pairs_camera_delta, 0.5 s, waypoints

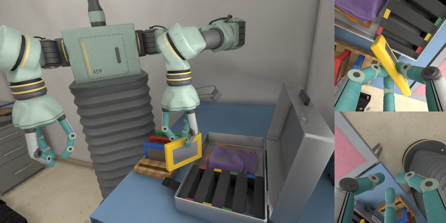R -265 106 450, 11 93 36, 0 -36 93, 22, tips 0 -19 146, 16 10 147, -17 9 147. L 41 76 504, 8 95 30, 52 22 -82, 8, tips 0 18 146, 6 -6 143, -6 -6 143. Base. Camera 1204, -11 -93 -35

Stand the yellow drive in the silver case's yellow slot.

R: position x=+0 y=+0 z=+0 grip=+1 thumb thumb_x=+0 thumb_y=-1 thumb_z=+0 index index_x=+0 index_y=+0 index_z=+0 middle middle_x=-1 middle_y=+1 middle_z=+0 | L: position x=+60 y=+24 z=-36 rotation rx=-4.4 ry=-29.3 rz=-7.7 grip=-8 thumb thumb_x=+0 thumb_y=-23 thumb_z=-13 index index_x=-7 index_y=+18 index_z=-10 middle middle_x=+5 middle_y=+15 middle_z=-7 | base forward=+0 left=+0 turn_left=+0.0
